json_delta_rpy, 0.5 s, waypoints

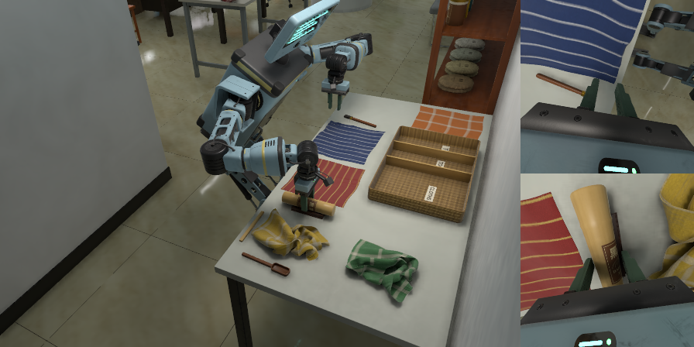R 466 -471 833, 0 1 -100, 0 -100 -1, 50. L 354 107 902, 0 0 -100, -100 1 0, 30. Base. Camera 907 -1525 1825, -41 69 -60, 88 47 -7

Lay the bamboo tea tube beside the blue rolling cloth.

{"right": {"position": {"x": 0.1, "y": 0.7, "z": -0.8}, "rotation": {"roll": 0.3, "pitch": 0.0, "yaw": -0.2}, "grip": 0.36}, "left": {"position": {"x": -0.6, "y": -0.5, "z": -0.3}}, "base": {"forward": 0.4, "left": -1.0, "turn_left": 0.0}}
